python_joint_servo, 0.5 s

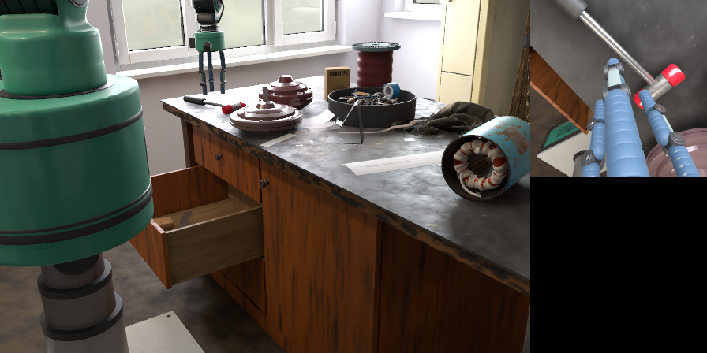R joints -48 53 23 51 0 54 -54, 653 693 509, -1 -1 -100, 98 21 -1, 55. Torso joints 154. Camera -132 -1014 883, 47 81 -35, 86 -51 -4
arm.servo_j([-0.837, 0.931, 0.395, 0.883, 0.005, 0.944, -0.944])
arm.gripper.move(0.055)
torso.move(0.154)

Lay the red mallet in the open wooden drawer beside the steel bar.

arm.servo_j([-0.810, 1.002, 0.359, 0.811, 0.000, 0.967, -1.015])
